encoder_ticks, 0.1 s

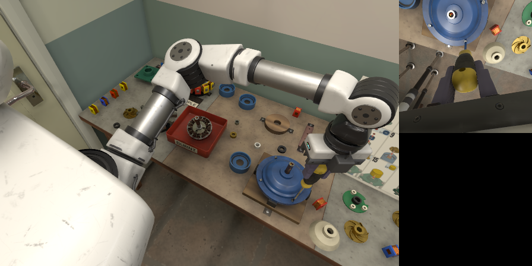R joints -6 112 79 98 67 97 -127, 566 -359 1026, -1 0 -100, 52 -86 -1, 30. Torso joints 574. Base. Camera 199 -266 1499, 54 34 -77, 53 -85 -1
1985,3318,2950,3167,2805,3151,598,30,574,0,0,2048

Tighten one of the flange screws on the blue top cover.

1988,3309,2953,3167,2811,3154,581,20,574,0,0,2048
